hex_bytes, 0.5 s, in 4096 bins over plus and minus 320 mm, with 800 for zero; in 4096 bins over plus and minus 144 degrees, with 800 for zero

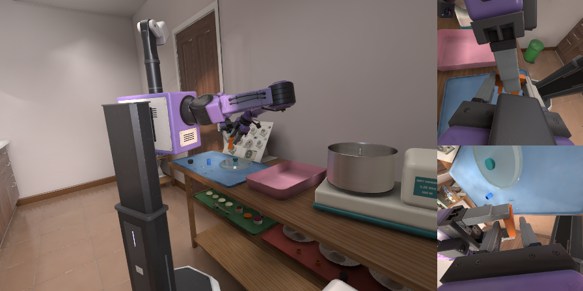R 67 239 1222, -49 77 40, 25 57 -78, 40. L 66 242 1233, 25 57 -78, -95 0 -30, 57. Base. Camera 463, -2 22 98, 100 7 0

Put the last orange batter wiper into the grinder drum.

8038027FF800800800FFF8008008008008008007F5800800800
